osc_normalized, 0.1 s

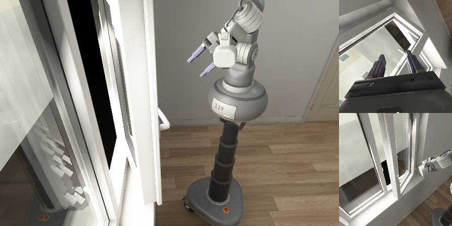R 478 38 1593, 40 -53 -75, -9 79 -61, 57. Camera 1096 475 1933, -59 -55 -59, -68 73 -1

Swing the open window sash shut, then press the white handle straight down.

[0.042, -0.015, -0.065, -0.086, -0.037, 0.062, -0.16]
